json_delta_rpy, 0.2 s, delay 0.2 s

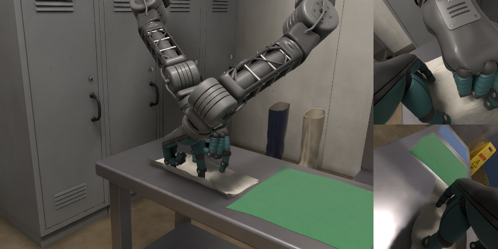R 464 193 465, 15 0 -99, 3 100 0, 44, tips 15 6 124, 15 87 125, 7 43 74, -10 40 66. L 535 180 465, -16 1 -99, 4 100 0, 49, tips 15 -3 125, 15 -90 125, 6 -44 74, -10 -40 66. Camera 1155 685 831, -74 -60 -30, -64 77 2

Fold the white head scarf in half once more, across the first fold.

{"right": {"position": {"x": 0.5, "y": -0.4, "z": -0.4}, "grip": 0.51}, "left": {"grip": 0.54, "thumb": {"thumb_x": -1.2, "thumb_y": -5.5, "thumb_z": 0.0}}}
